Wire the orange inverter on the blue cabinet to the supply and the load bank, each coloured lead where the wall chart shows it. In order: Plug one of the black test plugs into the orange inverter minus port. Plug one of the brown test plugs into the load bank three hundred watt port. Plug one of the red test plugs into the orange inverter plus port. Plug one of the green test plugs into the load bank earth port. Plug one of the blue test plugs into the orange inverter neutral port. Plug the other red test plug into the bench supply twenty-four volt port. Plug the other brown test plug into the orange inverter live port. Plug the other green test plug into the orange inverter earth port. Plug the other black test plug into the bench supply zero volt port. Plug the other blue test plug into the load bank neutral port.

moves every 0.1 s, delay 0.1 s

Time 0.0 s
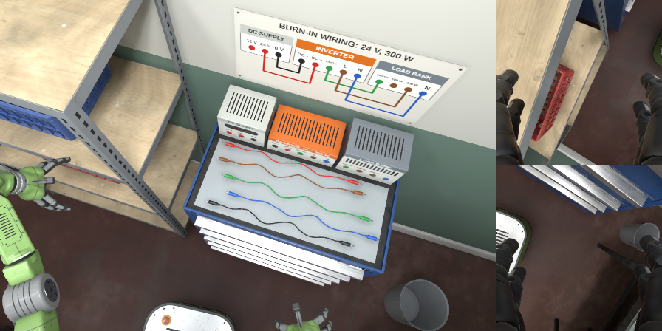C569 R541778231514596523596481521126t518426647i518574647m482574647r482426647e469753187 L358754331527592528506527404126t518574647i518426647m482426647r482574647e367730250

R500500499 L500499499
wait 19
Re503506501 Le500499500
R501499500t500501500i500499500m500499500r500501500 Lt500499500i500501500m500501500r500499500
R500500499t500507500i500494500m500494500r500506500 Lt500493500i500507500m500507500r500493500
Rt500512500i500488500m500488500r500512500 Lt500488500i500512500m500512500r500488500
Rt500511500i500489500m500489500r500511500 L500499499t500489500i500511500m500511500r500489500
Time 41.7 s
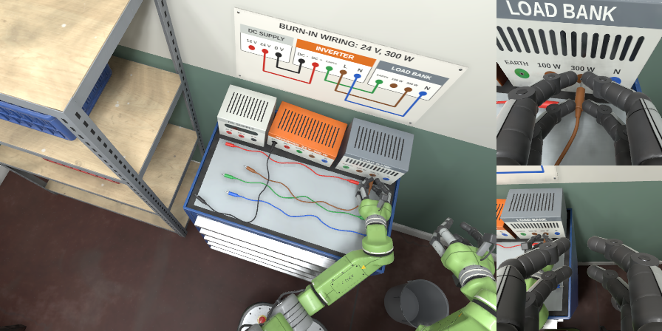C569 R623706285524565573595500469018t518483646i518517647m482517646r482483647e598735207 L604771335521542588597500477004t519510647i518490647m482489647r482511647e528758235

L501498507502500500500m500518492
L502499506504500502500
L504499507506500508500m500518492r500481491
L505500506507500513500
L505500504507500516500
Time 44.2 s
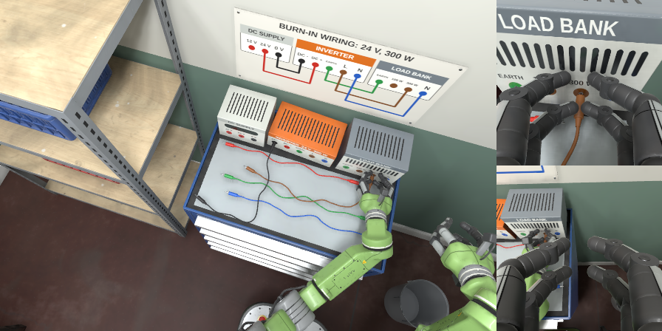C569 R623706285524565572595500469018t518483646i518517647m482517646r482483647e598735208 L605770340522538590597499476019t519517646i518482647m482492643r482511644e530757238

Lm500493501r500507502
Lt500501501m500493503r500506503
Lt500498500m500494503
hold
hold
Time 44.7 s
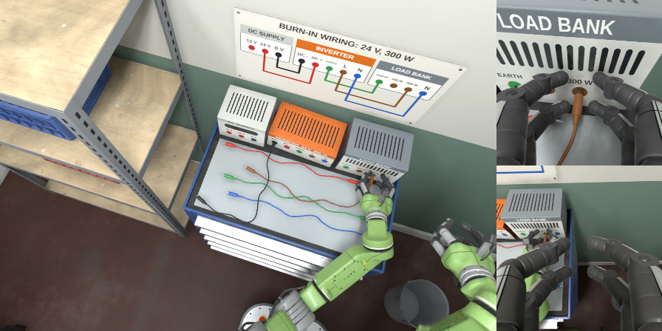C569 R623706285524565573595500469018t518483646i518517647m482517646r482483647e598735207 L605769339522538590597499476024t519521647i518480647m482481646r482519646e530757238

Lt500499500
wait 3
L495503493498505501500t500498500i500503500m500501500r500498500
L492507487496509501500t500496499i500506498m500504499r500495499
L493505489497507501500t500487495i500520492m500518493r500481493
Lt500496500i500504500m500503500r500497500
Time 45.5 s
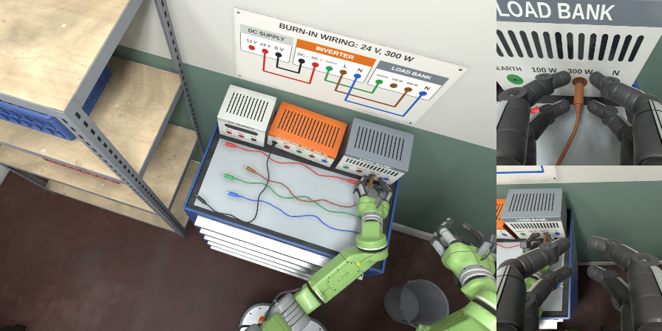C569 R623706285524565573595500469018t518483646i518517647m482517646r482483647e598735207 L604772336528541587595500469016t519516646i518485646m482484646r482516646e526758236

Lt500499502i500500502m500500502r500499502
Lt500501503i500498504m500493503r500506503
Lt500497500i500502501r500504501
Lt500495500i500504500
Lt500495500i500505500
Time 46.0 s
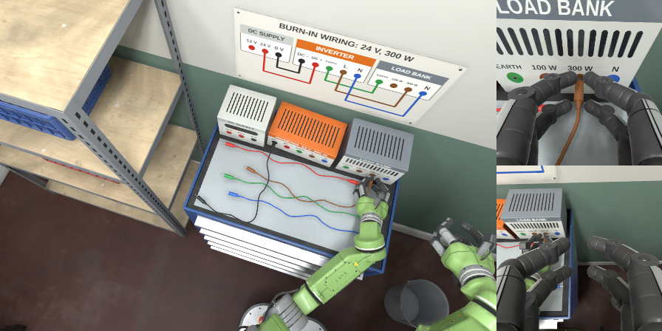C569 R623706285524565572595500469018t518483646i518517647m482517646r482483647e598735207 L604772336529541586595500468004t519511646i518491647m482484646r482515647e525759235

Lt500495500i500505500
Lt500495498i500507497m500507498r500493498
Lt500484491i500523487m500525489r500475489
Lt500497500i500502500m500504501r500496501
Lt500497500i500503500m500495502r500505502
